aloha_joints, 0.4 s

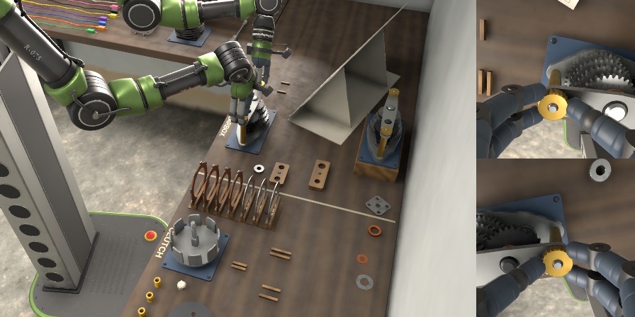R joints -31 16 79 26 -66 135, 520 93 943, 0 -3 -100, -31 -95 3, 17, tips 0 -17 144, 12 17 147, -12 16 146. L joints 11 18 76 38 -105 78, 560 250 942, 0 2 -100, -14 -99 -2, 17, tips 0 17 144, 12 -16 146, -12 -17 147. Torso joints 783. Base. Camera 609 -948 1863, -7 69 -72, 100 9 -1
[0.187, 0.314, 1.333, 0.656, -1.836, 1.360, 0.13, 0.000, 0.017, 0.144, 0.012, -0.016, 0.146, -0.012, -0.017, 0.147, -0.545, 0.284, 1.376, 0.455, -1.154, 2.353, 0.13, 0.000, -0.017, 0.144, 0.012, 0.017, 0.147, -0.012, 0.016, 0.146, 0.783, 0.000, 0.000, 0.000]

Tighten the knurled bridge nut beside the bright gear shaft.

[0.193, 0.281, 1.393, 0.676, -1.735, 1.540, 0.19, 0.000, 0.021, 0.145, 0.012, -0.020, 0.147, -0.012, -0.021, 0.147, -0.525, 0.317, 1.340, 0.553, -1.269, 2.130, 0.19, 0.000, -0.022, 0.144, 0.012, 0.021, 0.147, -0.012, 0.019, 0.146, 0.784, 0.000, 0.000, 0.000]
